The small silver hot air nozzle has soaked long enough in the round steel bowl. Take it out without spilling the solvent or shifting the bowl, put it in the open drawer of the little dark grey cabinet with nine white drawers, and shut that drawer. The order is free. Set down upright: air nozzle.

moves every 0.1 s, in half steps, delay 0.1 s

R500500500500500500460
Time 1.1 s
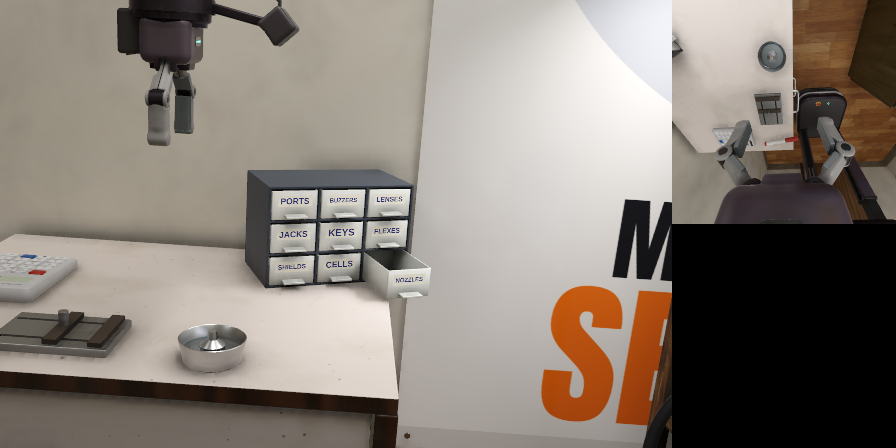C514 R466522402500600500497500400070e444473390

R501500501500494497460
R501500501500484494460
R503500503500468489460
R506498506503450483468
R507496507506436477500
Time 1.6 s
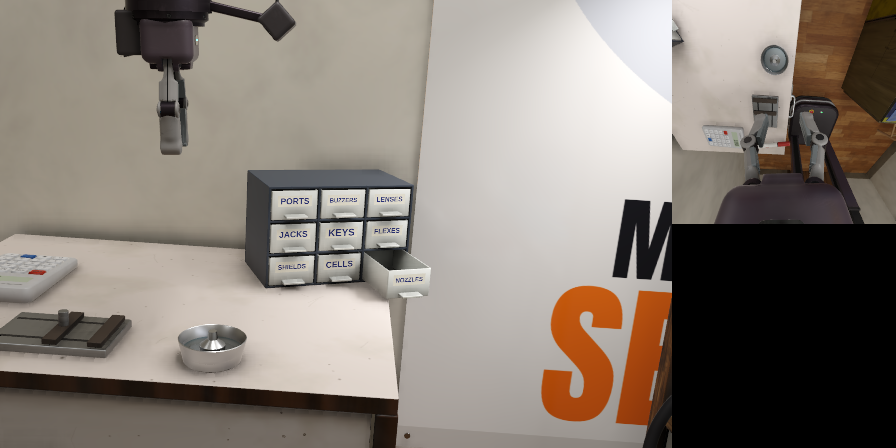C514 R467521402506600501514500401029e442473390

R508494506509430477500
R510492504512428478500
R510490504516428479500
R510488504519428482500
R510486504520428483500
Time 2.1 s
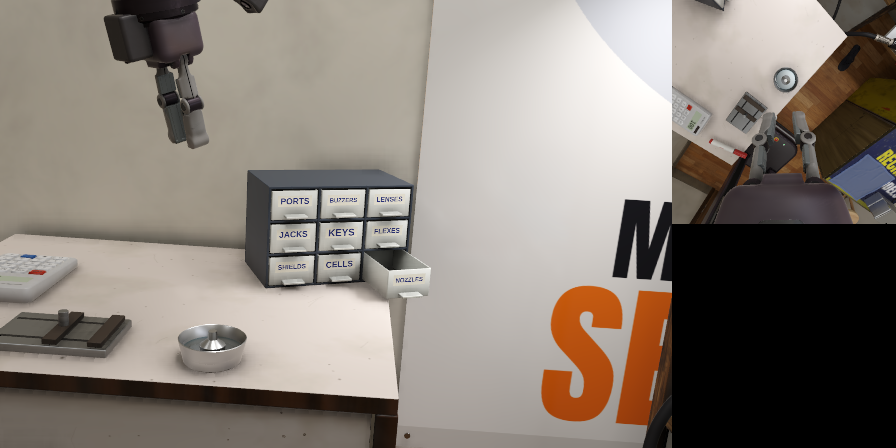C514 R469519404520596521571500430019e437473384

R511484506523428486500
R513482504524428490500
R514480506524428493500
R515478504526428495500
R514478506525430498500
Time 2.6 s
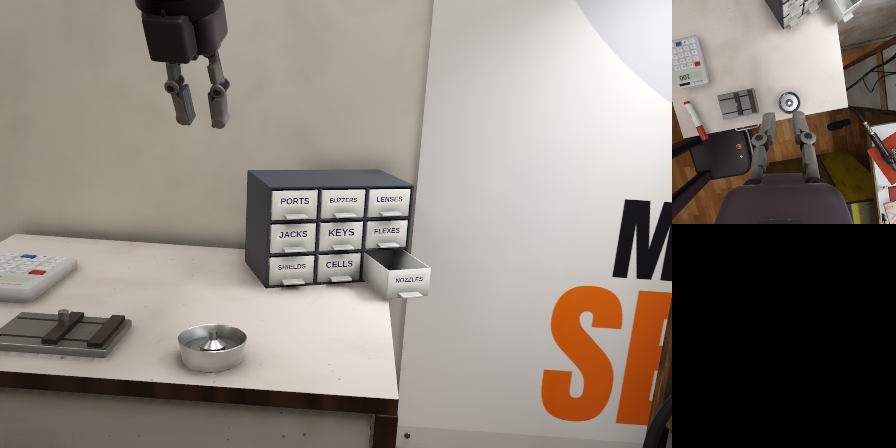C514 R472515405505586550599501489019e445473373

R514478506524434502500
R510482504518450504500
R507486504513466504500
R503492503507482502500
hold
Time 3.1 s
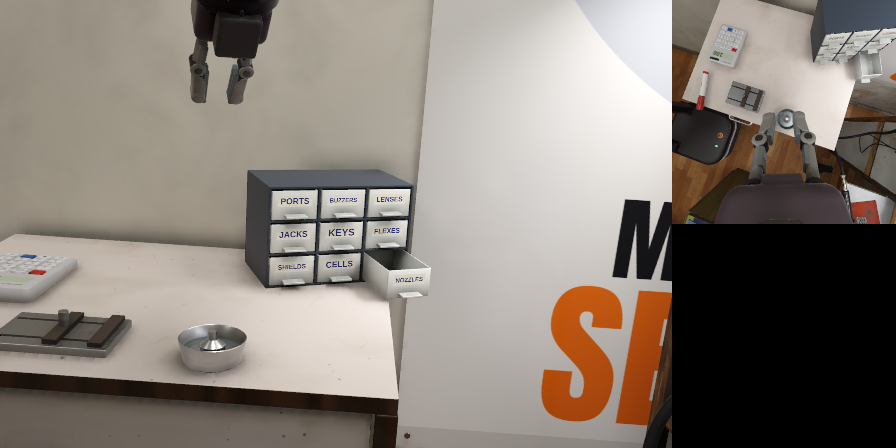C514 R475510406478577560594500534019e461473369

hold
hold
R500504500
R500512500e503512500
R500522500e503522500
R501534499e503534500
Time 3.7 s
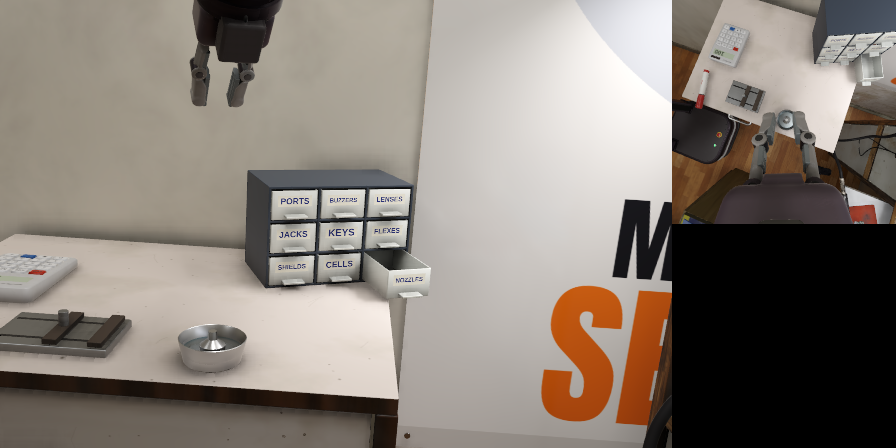C514 R475512406478576560594500535019e462474369

R501544499e501542501
R500554500e501546504
R500558500e498546507
R500556500e500544506
R500552500e501544501
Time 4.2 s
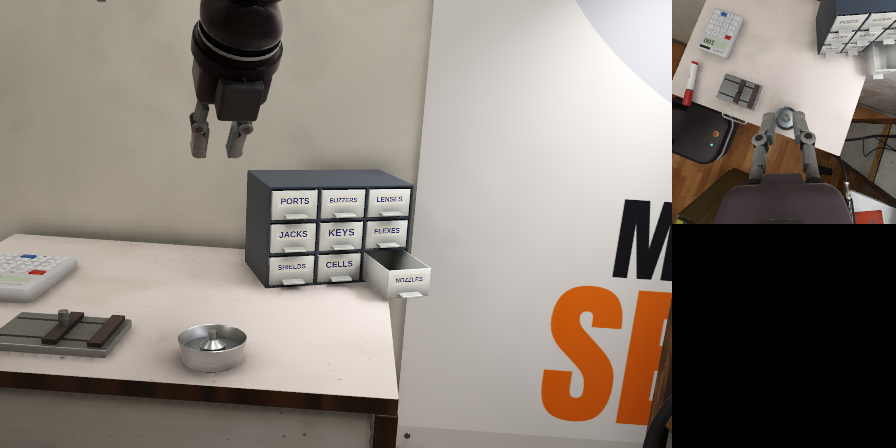C514 R475524406478578559594500535019e462485369

R500554500e501544501
R500554500e501544501
R500552500e501544501
R500554500e501544501
R500554500e501544501
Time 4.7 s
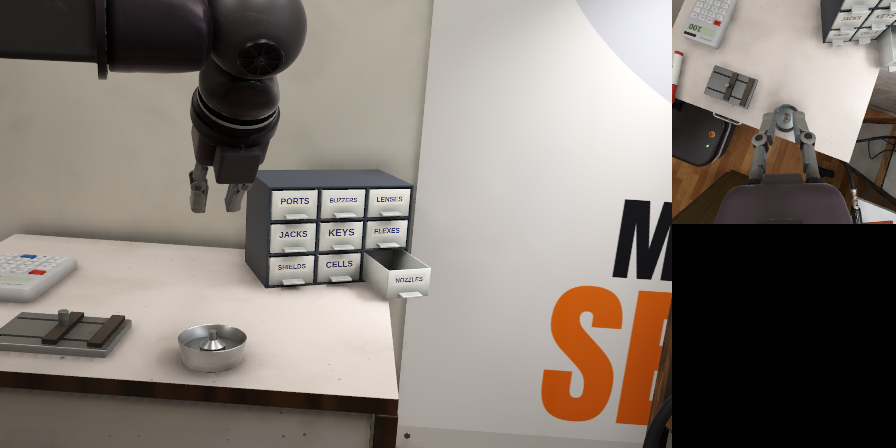C514 R475536406478578559594500535019e462497369

R500554500e501544501
R500554500e501544501
R500552500e501544501
R500552500e501544501
R500552500e501544501
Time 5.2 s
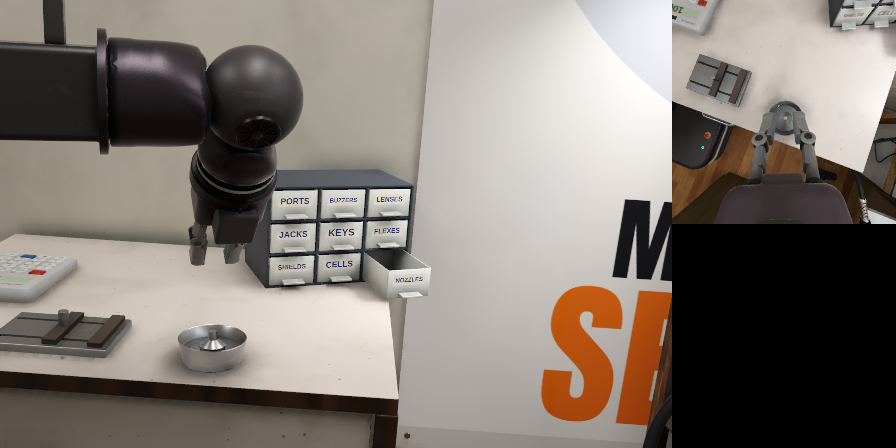C514 R475549406478578559594500535019e462510370

R500550500e503544500
R500542500e503544497
R501532499e504536496
R501516499e503518500
R500504500
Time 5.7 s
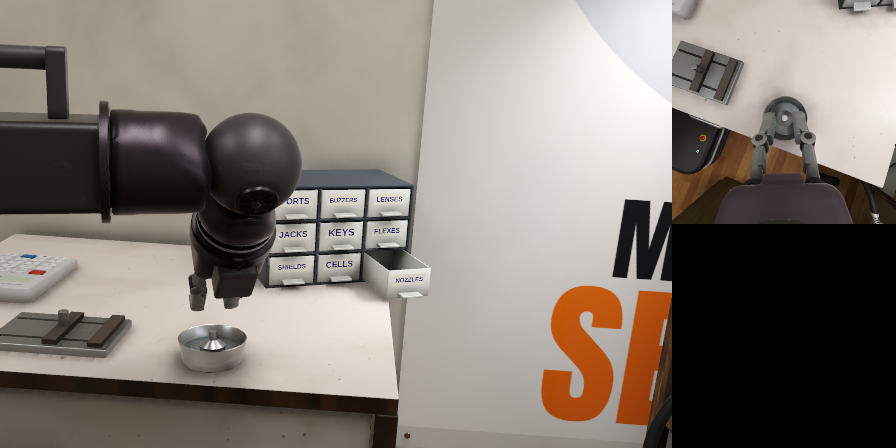C514 R475559406478576560594500535019e462522369

hold
hold
hold
R500508500493498498500
R500516500487498496500
R500522500480500491500
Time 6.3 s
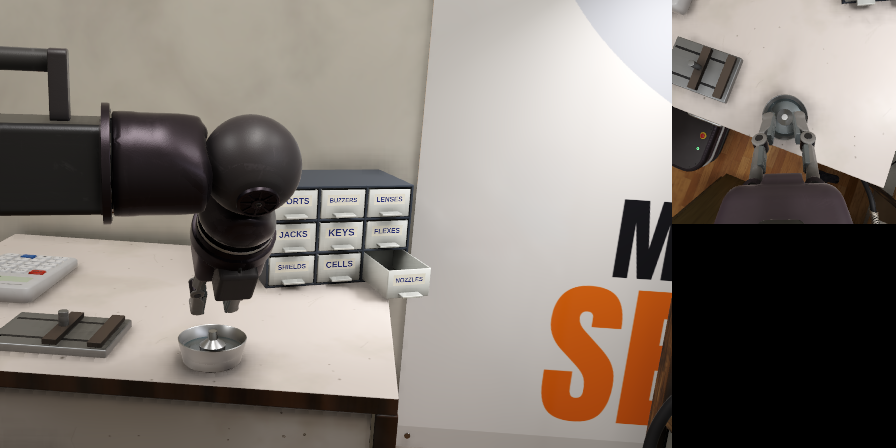C514 R475560406478579558593500536019e462522370

R499526501475500491500
R499524501475500491500
R501520501477500491500
R500512500485500493500
R499506501490500496500
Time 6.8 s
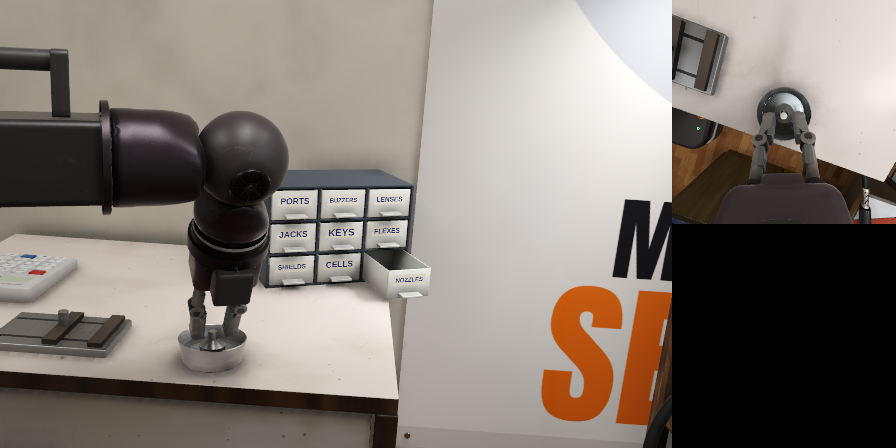C514 R475566407484590540593500536019e460522377

R500504500494500497500
hold
hold
R500500500500500500481
hold
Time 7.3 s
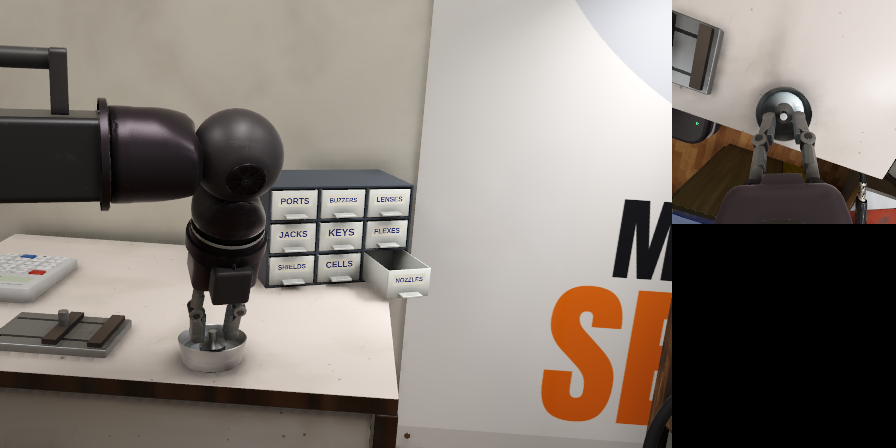C514 R475567407486592537593500536019e459522379

hold
hold
hold
hold
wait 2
R500494500507500504500
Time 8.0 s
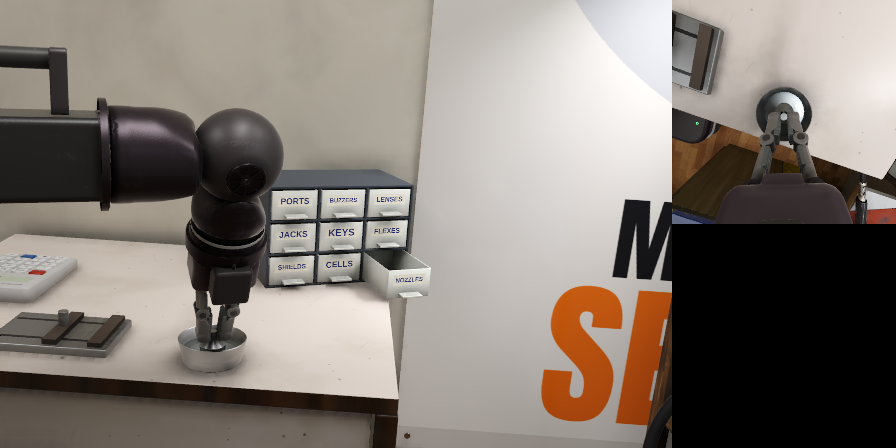C514 R475567407486592537593500536007e459522379

R500488500515500507500
R503480497524500510500
R503472497530500510500
R504468501532500513500
R508464506531500512500
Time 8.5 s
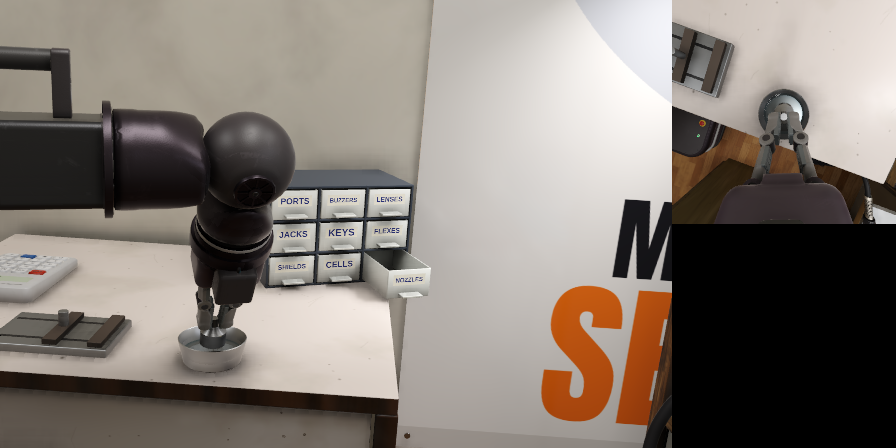C514 R475563406480584551593500536007e461522373

R514466514530500510500
R521470524524500510500
R535480541514500506500
R550492557
R557500567
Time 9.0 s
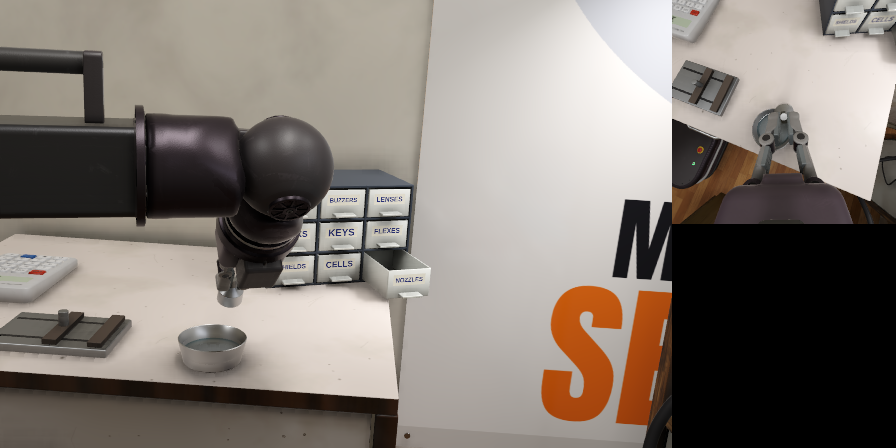C514 R480555412474568568593500536007e469522371

R558500572
R560500573
R563500573
R561500574
R560498573
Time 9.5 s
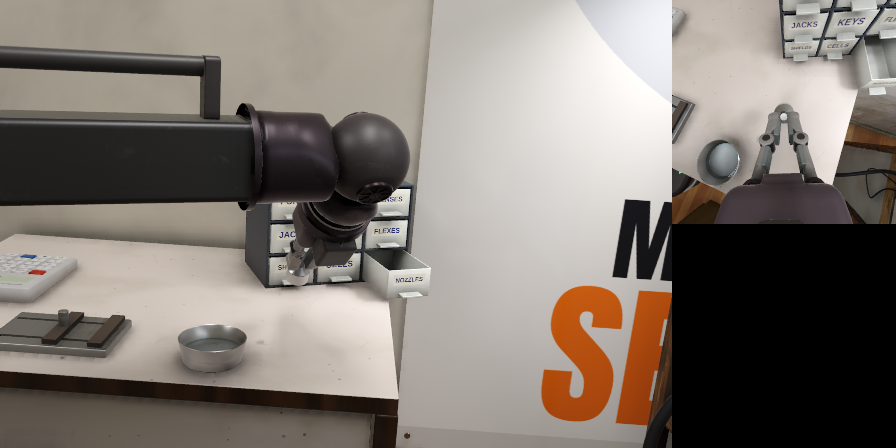C514 R496555431474568568593500536007e486522388

R561498572
R561498572
R561500574
R558500572
R556498569
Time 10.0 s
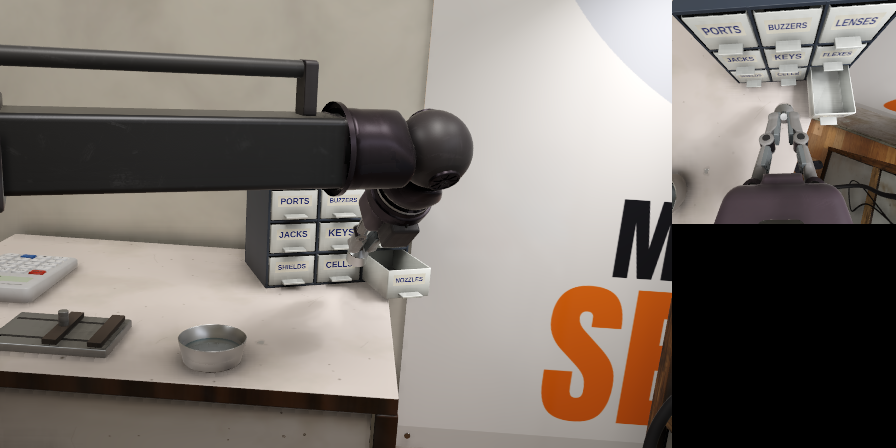C514 R513555450474568568593500536007e503522406

R550498560
R536500543
R522500526
R511498511
R503498503
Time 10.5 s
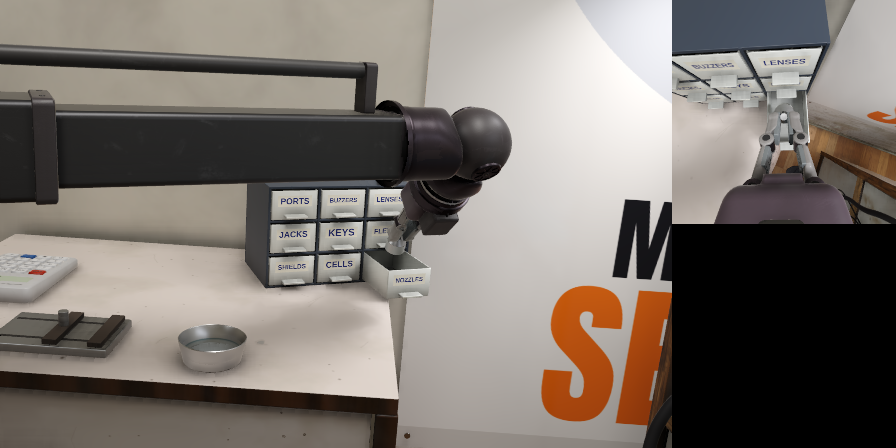C514 R525555464474568568593500536007e515522419

hold
hold
R500510500492502497500
R500522500482502493500
R499532501475502491500
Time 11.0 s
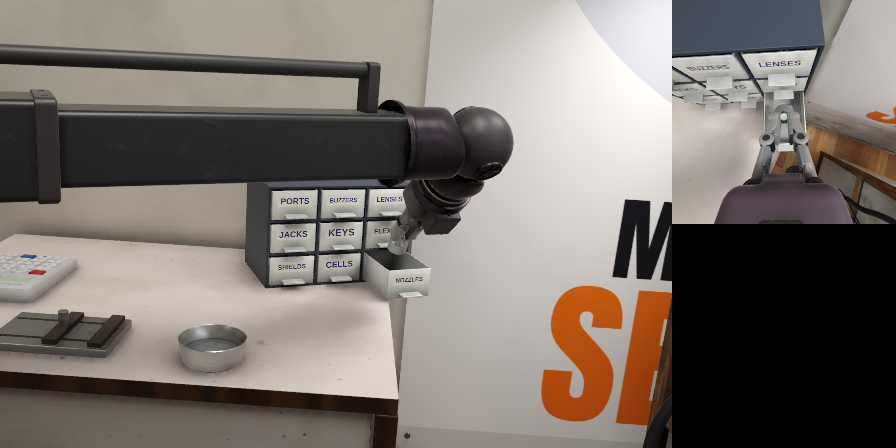C514 R525556464475569567594500535007e515522420

R499534501469500488500
R500532500469500488500
R500528503473500490500
R500520503479500493500
R500512500486500494500
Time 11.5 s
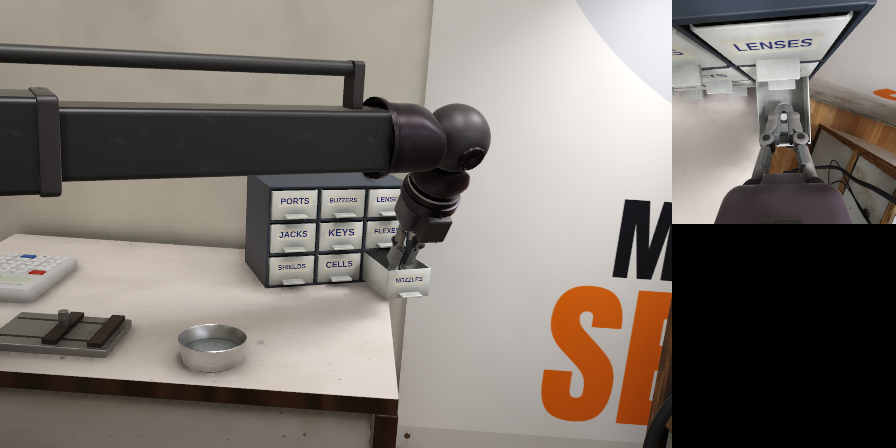C514 R525564465482586548594500535007e512522429

R500504500
hold
hold
hold
R500500500499500499510
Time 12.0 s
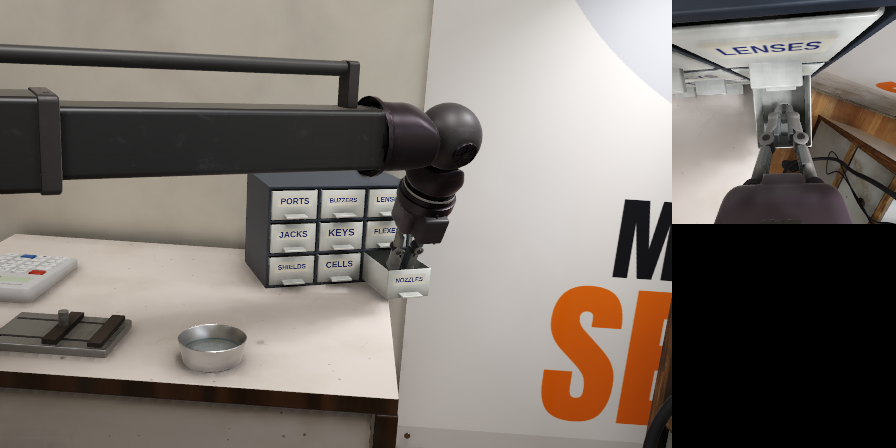C514 R525566465484589542594500535007e511522432

R500500500499500499508
hold
hold
R499496499503500503500
R499492499507500504500
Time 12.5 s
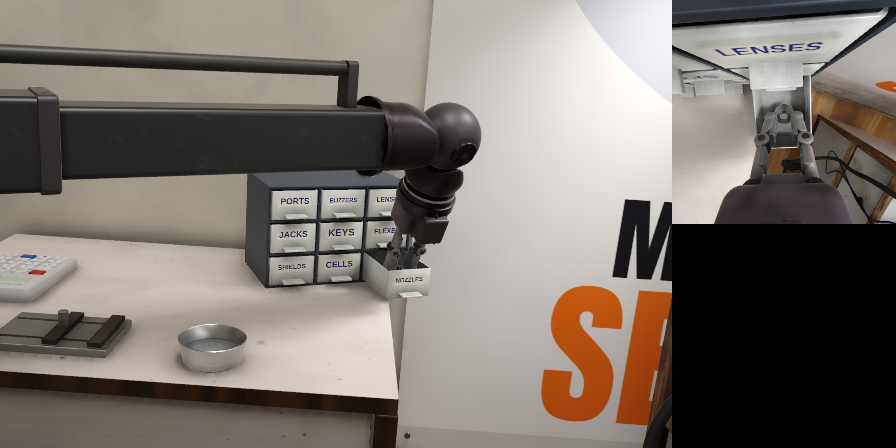C514 R525566465485589542594499535015e510522432

R501486499514500506500
R501480499518500507500
R501480496520500506500
R503482492517500506500
R507488482513500504500
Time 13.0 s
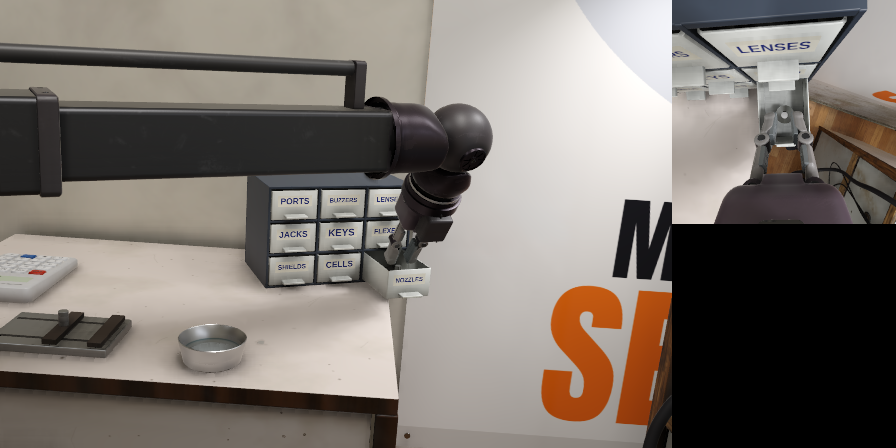C514 R525562465480583553594500535015e512522426

R513492468
R515500458500500500523
R513504462493500498500
R509506475
hold
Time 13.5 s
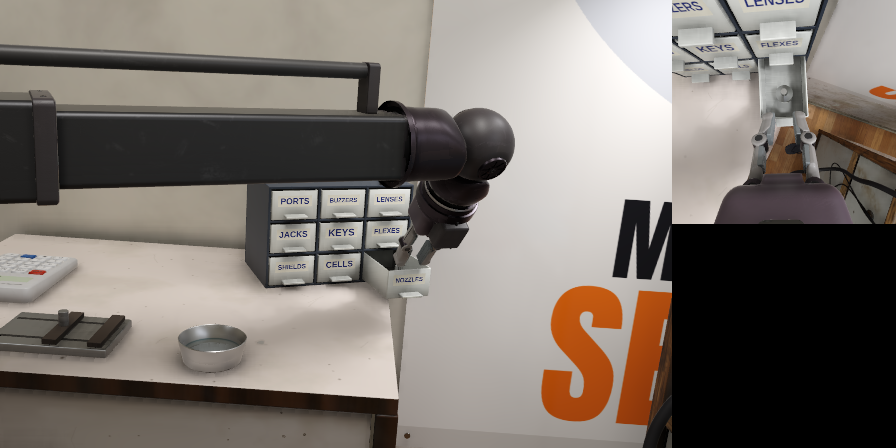C514 R528561456479580556594500535024e515522418

hold
R500500500
hold
hold
hold
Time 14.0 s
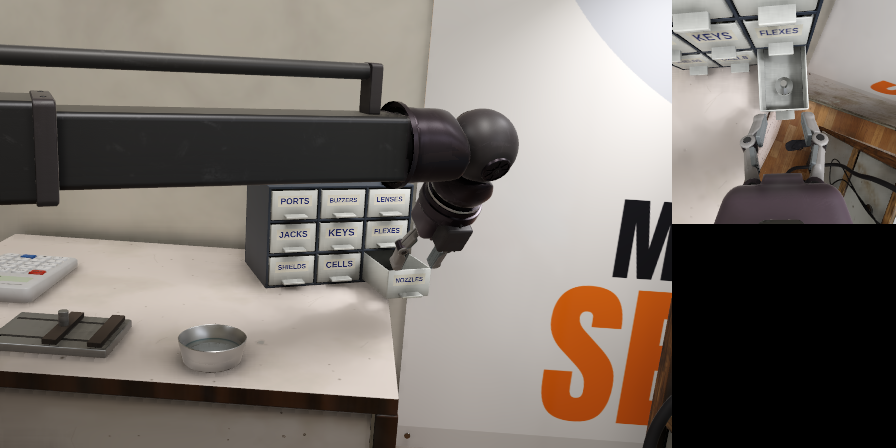C514 R528562455479581555594500535038e516522417

R500506500
R500518500e500518503
R500534500e500532503
R500542500e500542503
R500542500e500540503
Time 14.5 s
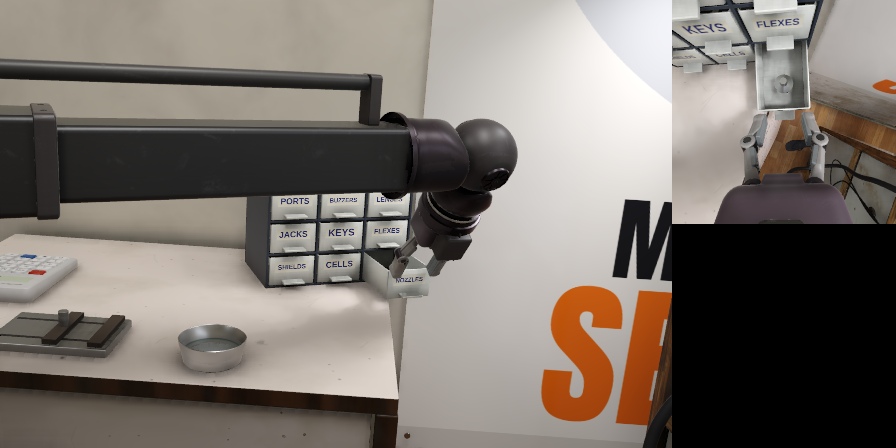C514 R528565455479581555594500535038e516526417

R500528500e500528503
R500512500
hold
hold
R500498500499500499462
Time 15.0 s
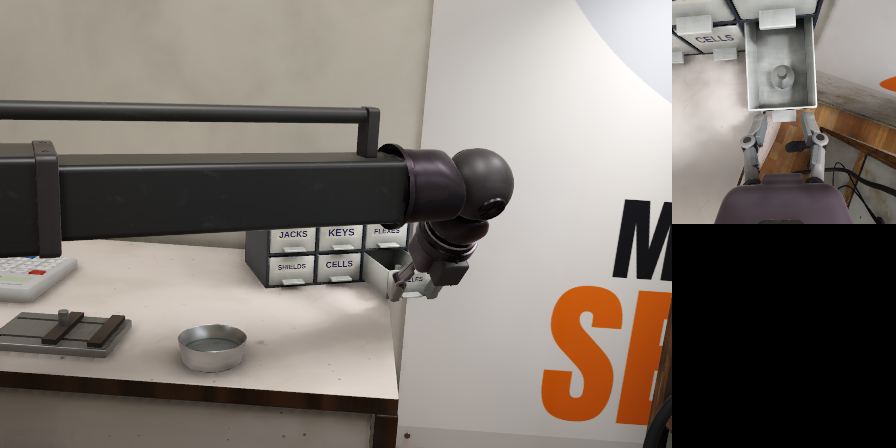C514 R528572455479581555594500535038e516532417

hold
hold
hold
hold
hold
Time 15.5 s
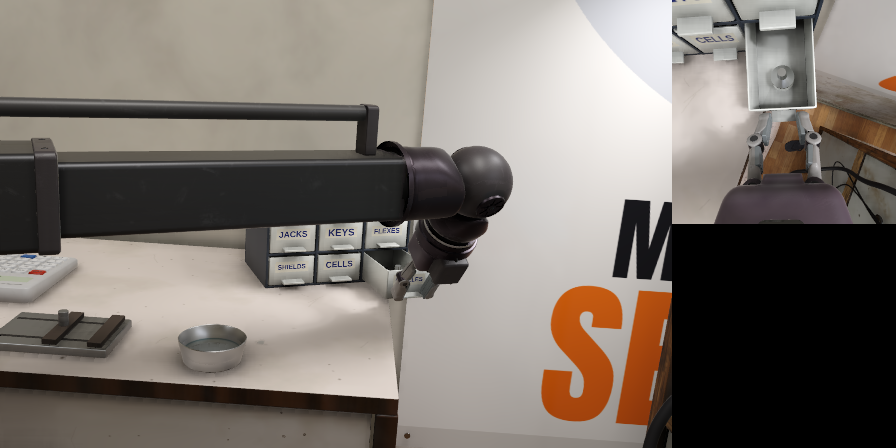C514 R528571455480581555594500535027e516532417

R500502500
R500504500497500500500
R499504504
R494504517
R488502531
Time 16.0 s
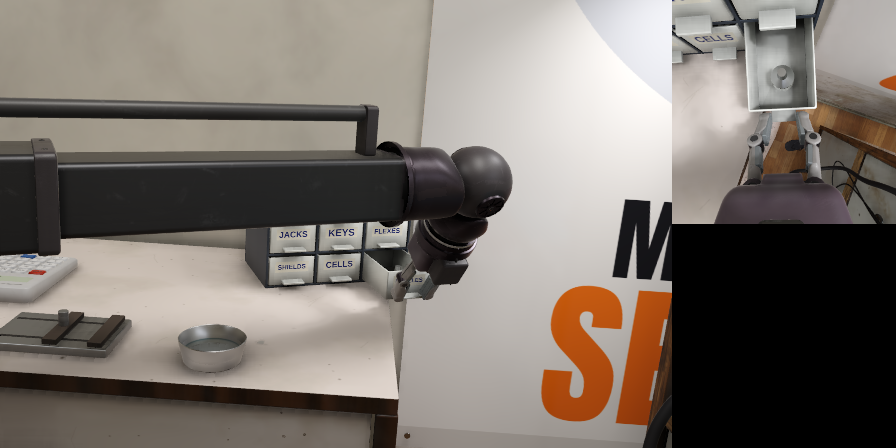C514 R528572455480582554594500535027e516532417

R484502544
R482502548
R481504549
R482504548
R485504539
